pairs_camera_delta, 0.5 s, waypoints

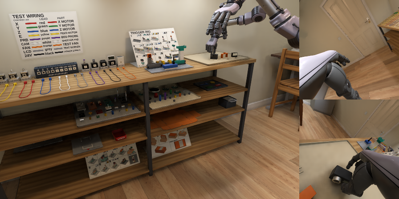R 538 -387 1711, 5 92 39, -65 33 -68, 27, tips 15 17 124, 23 75 125, 5 44 74, -11 40 66, -27 38 60. L 297 -285 871, -11 97 20, 76 -4 65, 96, tips 15 12 123, 26 -105 124, 5 -106 125, -16 -106 122, -40 -102 103. Base. Camera 1236, -5 -92 -39

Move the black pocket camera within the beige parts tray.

R: position x=+0 y=+0 z=+0 rotation rx=+0.1 ry=+1.4 rz=+0.6 grip=-27 thumb thumb_x=+0 thumb_y=+15 thumb_z=+0 index index_x=-1 index_y=-15 index_z=+0 middle middle_x=+0 middle_y=-1 middle_z=+0 ring ring_x=+0 ring_y=+0 ring_z=-1 little little_x=+0 little_y=+0 little_z=+0 | L: position x=+0 y=+0 z=+0 | base forward=+0 left=+0 turn_left=+0.0
